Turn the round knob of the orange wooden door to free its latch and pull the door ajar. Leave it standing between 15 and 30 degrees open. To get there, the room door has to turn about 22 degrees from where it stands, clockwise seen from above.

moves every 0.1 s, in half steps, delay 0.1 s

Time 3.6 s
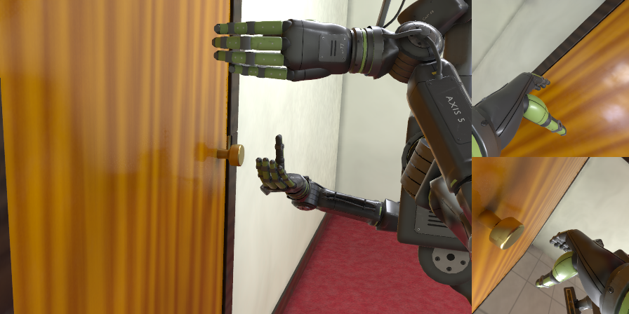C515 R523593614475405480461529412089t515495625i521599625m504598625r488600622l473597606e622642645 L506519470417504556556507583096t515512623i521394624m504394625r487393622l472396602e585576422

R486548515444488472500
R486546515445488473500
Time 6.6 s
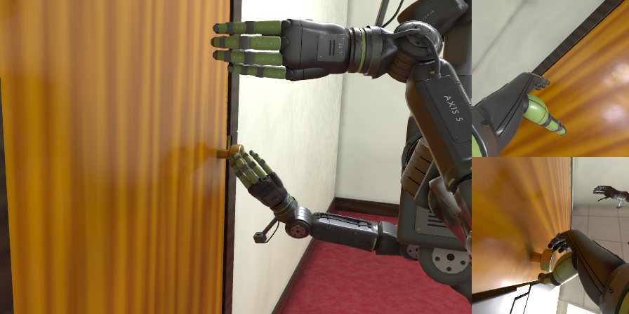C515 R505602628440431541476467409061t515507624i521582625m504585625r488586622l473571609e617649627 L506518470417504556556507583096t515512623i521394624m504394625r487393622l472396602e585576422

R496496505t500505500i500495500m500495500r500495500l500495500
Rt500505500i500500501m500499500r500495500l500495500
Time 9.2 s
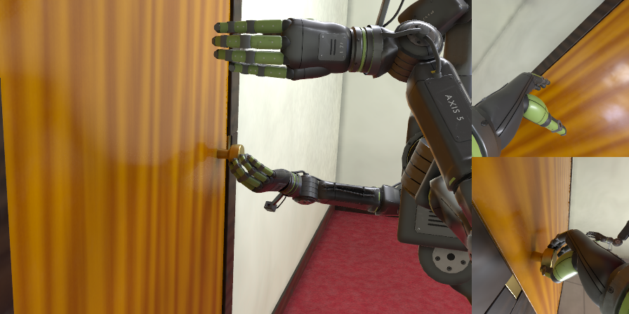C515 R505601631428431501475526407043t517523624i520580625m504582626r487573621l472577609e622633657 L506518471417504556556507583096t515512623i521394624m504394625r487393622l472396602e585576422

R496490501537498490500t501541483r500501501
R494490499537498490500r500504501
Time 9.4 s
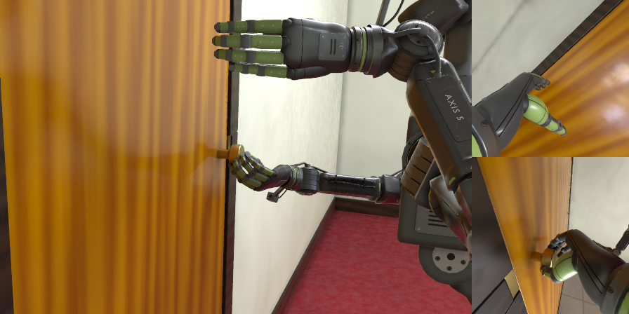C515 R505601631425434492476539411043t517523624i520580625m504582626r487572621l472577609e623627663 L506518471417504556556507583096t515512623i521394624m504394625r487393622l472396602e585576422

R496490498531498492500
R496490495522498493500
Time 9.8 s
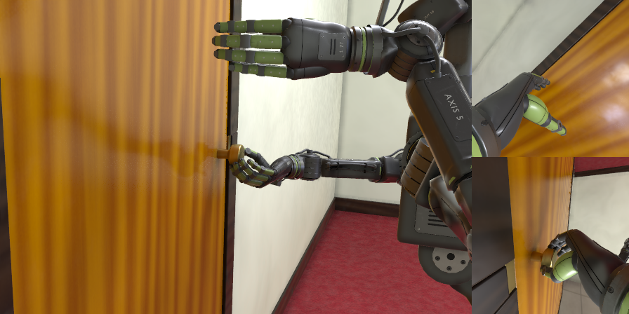C515 R505600632422441480478556420043t517523624i520580625m503582626r487575622l472577609e624616672 L506518471417504556556507583096t515512623i521394624m504394625r487393622l472396602e585576422

R508492487503498498500
Rt498540483m501485496r500503501
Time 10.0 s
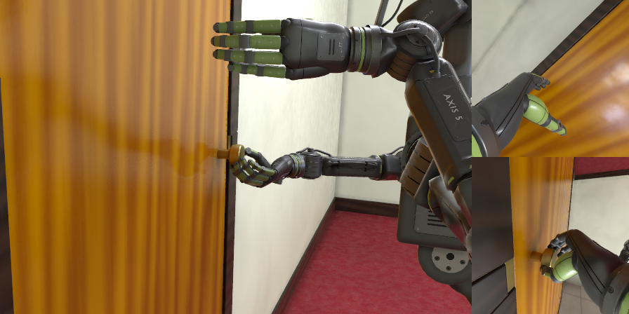C515 R506600631421442480478557421043t518523624i521580625m503582626r487571621l472577609e624614673 L506518471417504556556507583096t515512623i521394624m504394625r487393622l472396602e585576422

R502494489503498500500
hold
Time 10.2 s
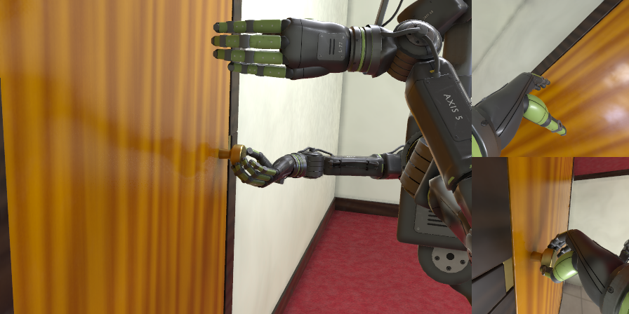C515 R506600631421442480478558421043t518523624i521580625m504582626r487573621l472577609e625613673 L506518471417504556556507583096t515512623i521394624m504394625r487393622l472396602e585576422

hold
R506494488r500498499
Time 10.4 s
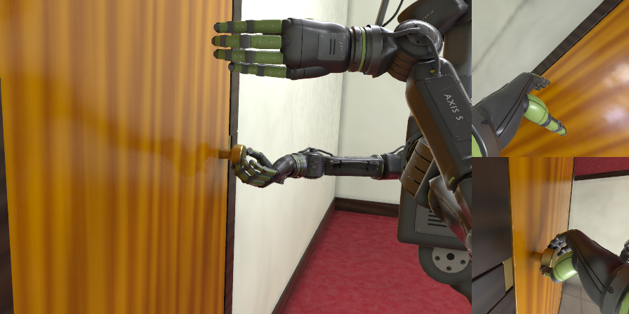C515 R506600631421442480478558421043t518523624i521580625m504582626r487575622l472577609e625614673 L506518471417504556556507583096t515512623i521394624m504394625r487393622l472396602e585576422

R520494483
R542494476501498502500
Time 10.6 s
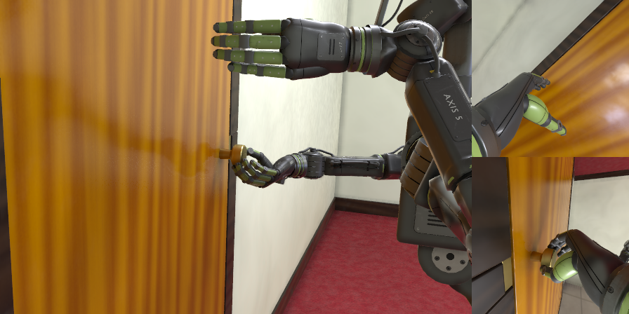C515 R507600631421442480478558421042t518523624i521580625m504582626r487574621l472577609e626614673 L506518471417504556556507583096t515512623i521394624m504394625r487393622l472396602e585576422

R563494468497500502500t497540483
R574494463491504504500
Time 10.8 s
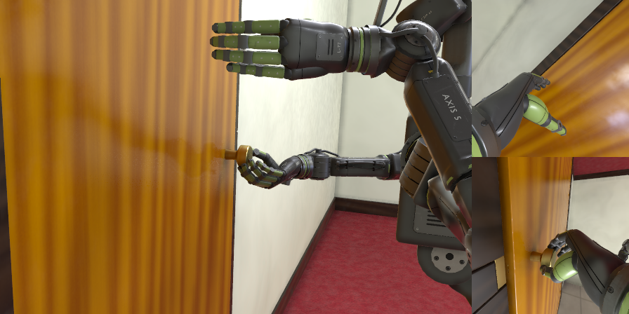C515 R512600629421442481477557421042t518523624i521580625m504582626r487573621l472577609e629613673 L505518471417505556556507583096t515512623i521394624m504394625r487393622l472396602e585576422

R575496460483506507500
R567496463477504512500
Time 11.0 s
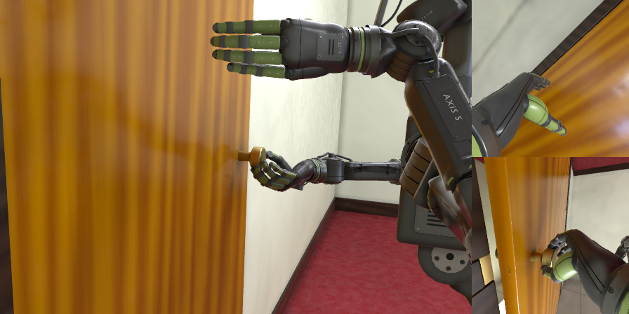C515 R521601626422440486474552419042t516524624i521580625m504582626r487573621l472577609e637615670 L506518471417504556556507583096t515512623i521394624m504394625r487393622l472396602e585576421

R559496469473502515500t498539484m501483496
R554496472472504513500
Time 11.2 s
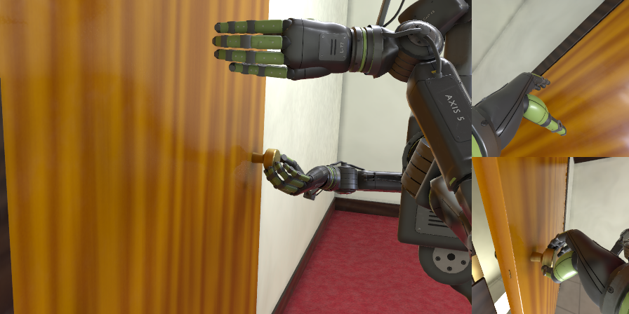C515 R528601622424435493471543414042t515524623i521580625m504583626r487573621l472577609e645621662 L506518470417504556556507583096t515512623i521394624m504394625r487393622l472396602e585576421

R551496472472508513500
R553496471471508514500t501536485i500474495m501480495 L498498501
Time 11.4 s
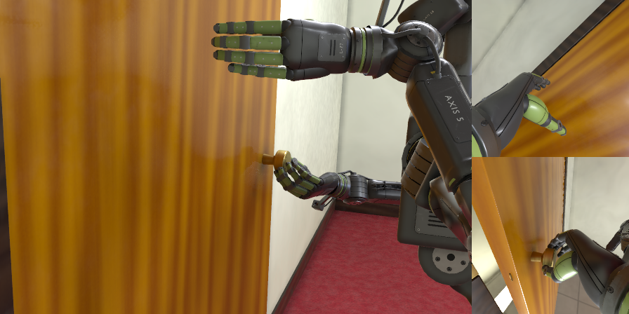C515 R534601619427432501468532411042t514526623i521581625m504585626r487573621l472577609e652627653 L506518470417504556556507583096t515512623i521394624m504394625r487393622l472396602e585576421

R556496471471508514500 L501498502
R556496471472510516500
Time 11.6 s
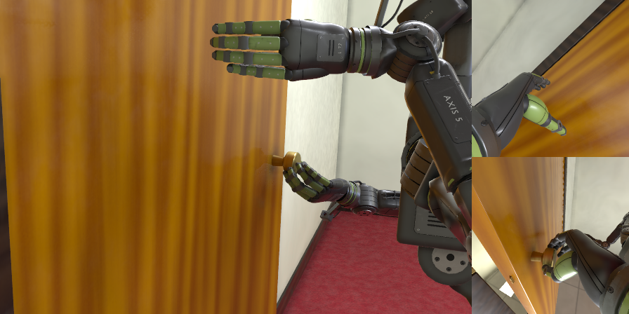C515 R540602616430429511464521409042t514526623i522582626m504585626r487573621l472577609e658631641 L506519470417504556556507583096t515512623i521394624m504394625r487393622l472396602e585576421

R555496474472510516500
R554496475472510516500t500534486i498472494m500478494
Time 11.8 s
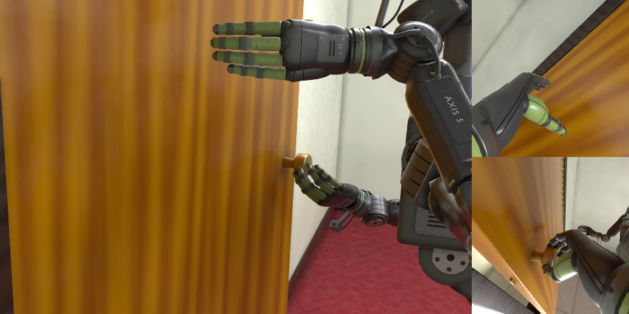C515 R546602612434427521460509409042t514527623i523582626m505586626r487573621l472577609e663633628 L506519469417504556556507583096t515512623i521394624m504394625r487393622l472396602e585576421

R553496474470512517500
R553494474470512517500
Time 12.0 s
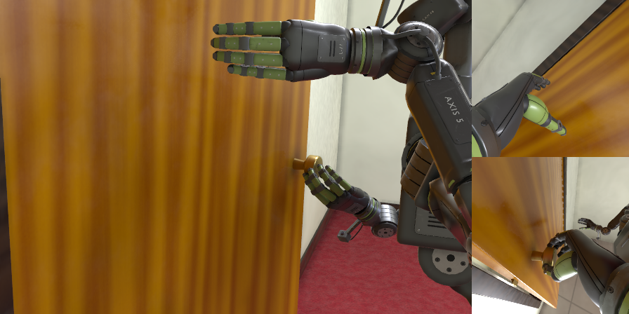C515 R551602608439427531457498410042t515529623i523584626m504588626r487573621l472577609e668633617 L506519469417504556556507583096t515512623i521394624m504394625r487393622l472396602e585576421

R551494475472512516500t505535484i497472495m500479496
R545494477475514516500
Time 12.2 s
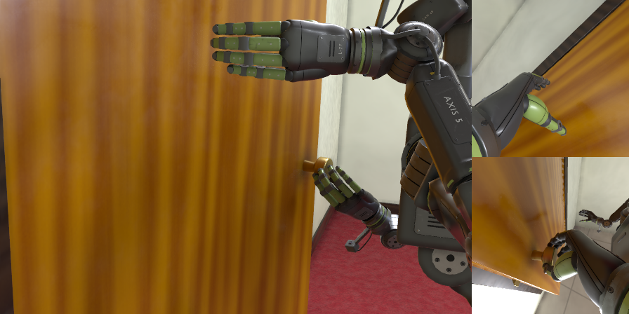C515 R557603604444428540454486412042t515530623i523585626m504589626r487573621l472577609e672630605 L506519469417504556556507583096t515512623i521394624m504394625r487393622l472396602e584576421

R536494481477516517500 L500496507
R524492489483512515500
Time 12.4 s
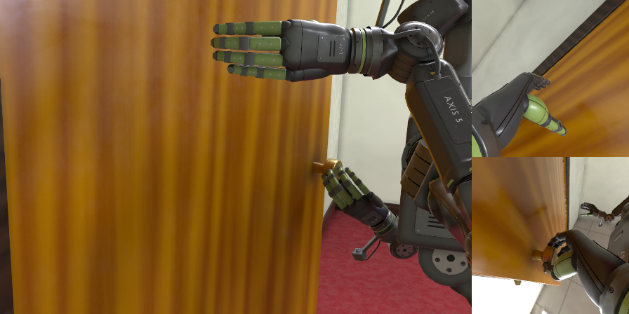C515 R561603601449429549451477416041t516532623i523586625m504590626r487573621l472577609e674627596 L506519470417504556556507583096t515512623i521394624m504394625r487393622l472396602e584576421

R516488498488508511500
R511488504492506509500
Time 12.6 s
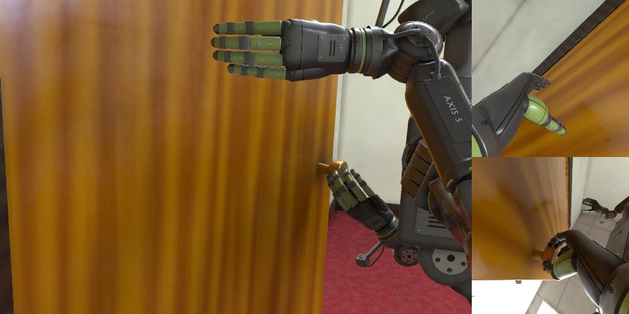C515 R563604599453430553449472419039t517534622i523585625m504590626r487573621l472577609e674625589 L506519470417504556556507583096t515512623i521394624m504394625r487393622l472396602e584576422

hold
hold
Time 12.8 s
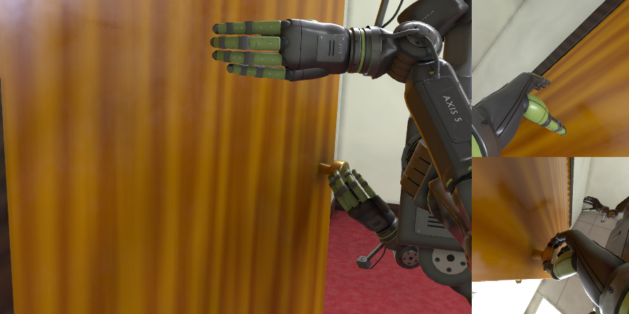C515 R564604598455430555448470420038t517534622i523585625m505590626r487573621l472577609e674625587 L506519470417504556556507583096t515512623i521394624m504394625r487393622l472396602e584576422

hold
hold
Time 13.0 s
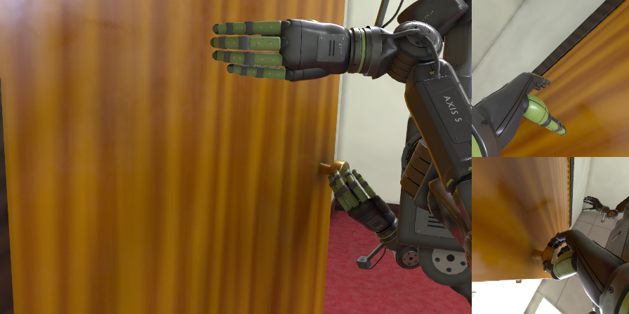C515 R564604598455430555448470420038t517535622i523585625m505590626r487573621l472577609e674625587 L506519470417504556556507583096t515512623i521394624m504394625r487393622l472396602e584576422

R499488506t501515494i499485499m500488499e494506499
R497492500t499500500i500500501m500499500e491510504
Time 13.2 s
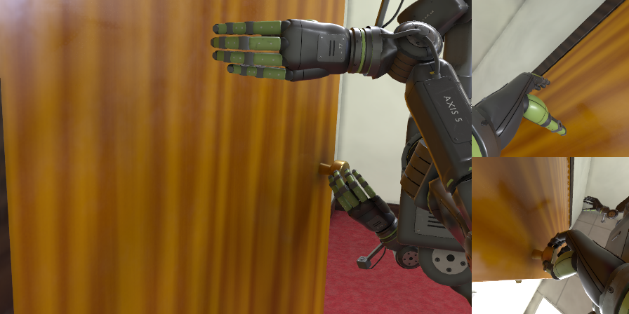C515 R564604598455430555448470420038t517534622i523585625m505590626r487573621l472577609e674625587 L506519470417504556556507583096t515512623i521394624m504394625r487393622l472396602e584576422

R498496497t500499500i500503500m500503500r500502500l500502500e493510508 L499498506
R496498495498502504500t500498500i500505500m500505500r500505500l500505500e494510509
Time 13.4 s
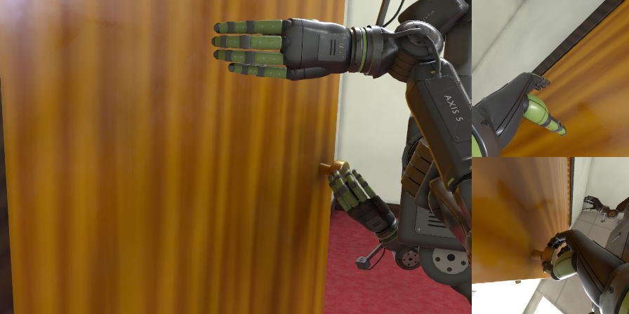C515 R564604598456430556448469420042t518532623i523586626m505590626r487573621l472577609e674625588 L506518470417504556556507583096t515512623i521394624m504394625r487393622l472396602e584576422

R497502492t498484501i499510500m500511500r500514500l500512500e497506510
R500508490t497460501i499516499m499514499r500521501l500520495e501504512
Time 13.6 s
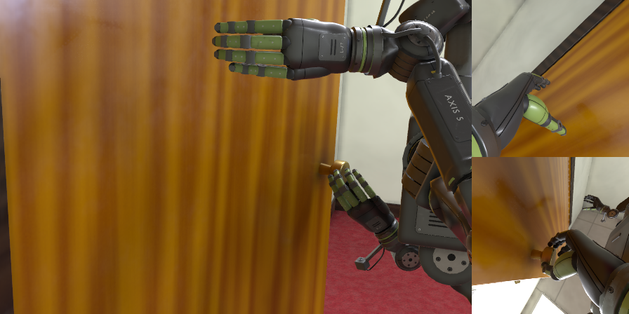C515 R564604597458429557448468421048t518529623i523590626m505594626r487577621l472581609e673626589 L506518470417504556556507583096t515512623i521394624m504394625r487393622l472396602e584576422

R508520487t498457498i498512499r500524501l500520493e506500518
R516530481502500499500t499473497i499507498e507498527
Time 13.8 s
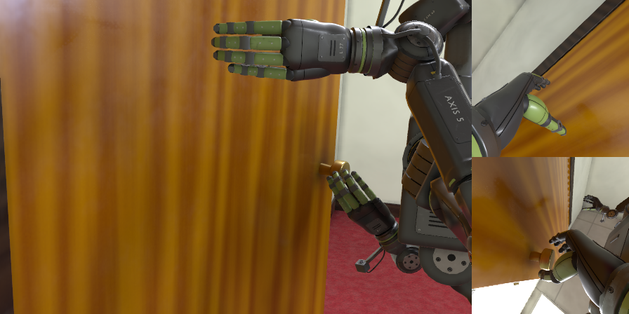C515 R564605595458429557448468421084t516504626i522602625m504603626r487592622l472595607e673627590 L506519470417504556556507583096t515512623i521394624m504394625r487393622l472396602e585576422

R530546473507500500500t499492498r500509499e508500544
R542562469513500500500r500505499e505504561
